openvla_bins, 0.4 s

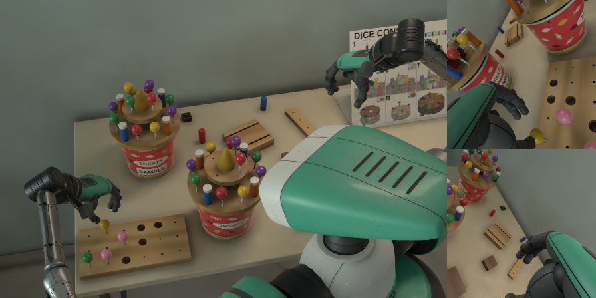R 275 -120 1161, 2 68 73, -67 -53 51, 53, tips 15 13 124, 24 80 125, 7 81 125, -10 40 66, -21 39 59. L -288 153 1247, 1 68 73, -64 57 -52, 33, tips 15 -23 124, 24 -70 125, 7 -71 125, -10 -41 66, -21 -39 60. Base. Camera 1126, 0 -68 -73

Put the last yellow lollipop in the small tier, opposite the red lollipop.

128 128 128 128 128 128 142 128 128 128 128 128 128 128 128 128 128 128 128 128 128 128 124 131 130 128 128 128 87 128 128 128 128 128 128 128 128 128 128 128 128 128 128 128 128 128 128
